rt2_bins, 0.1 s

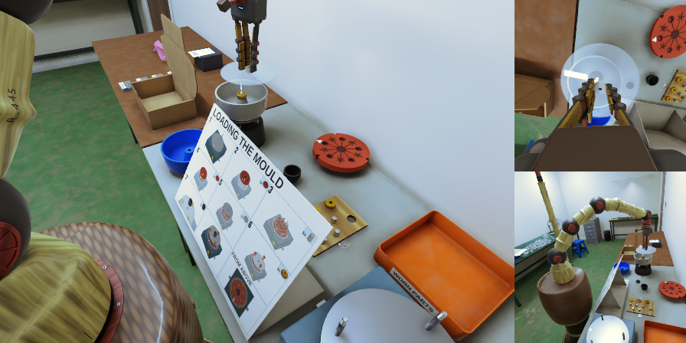R 680 360 271, 0 0 -100, 6 -100 0, 23. Base. Camera 141 -269 613, 49 54 -69, 74 -67 1

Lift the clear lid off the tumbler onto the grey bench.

0 144 118 126 128 127 108 253 128 128 128
